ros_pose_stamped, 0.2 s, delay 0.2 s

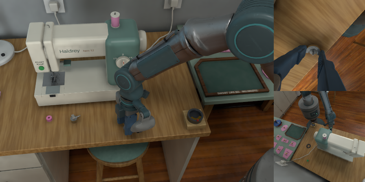R 588 39 27, -5 12 -99, -84 54 11, 39. Camera 361 473 833, 27 -58 -77, -88 -47 4
pose: {position: {x: 0.5876, y: 0.0389, z: 0.0273}, orientation: {x: -0.477, y: 0.876, z: 0.066, w: 0.005}}
gripper: {position: 0.0395}

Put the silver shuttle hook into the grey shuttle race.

pose: {position: {x: 0.5884, y: 0.0382, z: 0.0489}, orientation: {x: -0.477, y: 0.876, z: 0.066, w: 0.005}}
gripper: {position: 0.0307}
